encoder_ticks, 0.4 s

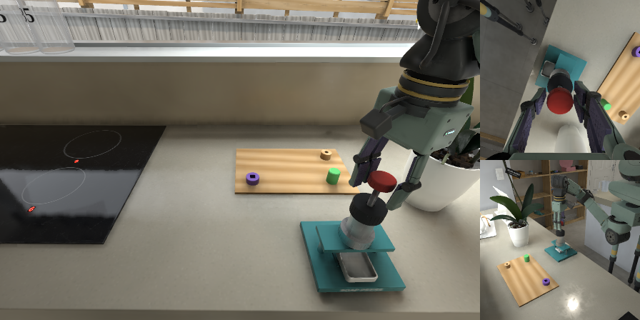R joints 82 113 -53 110 -53 113 -87, 555 -116 200, 0 0 -100, 77 64 0, 49. Torso joints 611. Base. Head 16 37. Camera 239 24 454, 77 22 -61, 27 -96 0
2978,3329,1440,3296,1443,3333,1063,49,611,0,0,2048,2229,2472

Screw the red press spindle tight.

2967,3318,1446,3296,1435,3346,500,49,611,0,0,2048,2228,2472
